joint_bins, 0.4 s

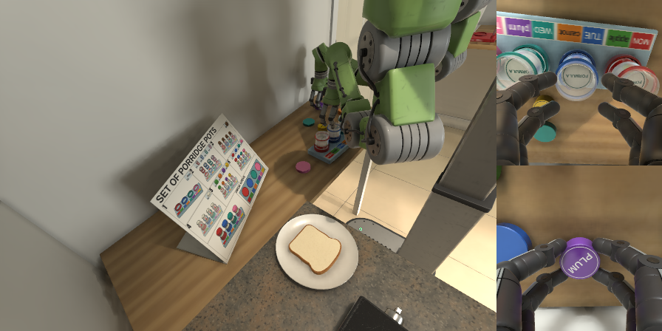R joints 9 0 51 52 134 128 35, 535 -270 34, 1 0 -100, 0 100 0, 25, tips 18 -20 146, 18 21 146, -18 21 146, -18 -20 146. L joints -45 -32 82 65 117 151 72, 333 -54 119, 0 0 -100, -1 100 0, 45, tips 19 30 146, 18 -31 146, -18 -30 146, -18 30 146. Torso joints 766. Base. Camera -73 696 673, 61 -43 -67, -69 -71 -17

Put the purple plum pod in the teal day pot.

116 70 190 154 89 183 100 20 128 130 127 128 125 127 128 125 127 128 131 127 173 114 150 122 125 133 89 122 128 134 128 128 123 128 128 123 128 128 133 128 128 128 128 128
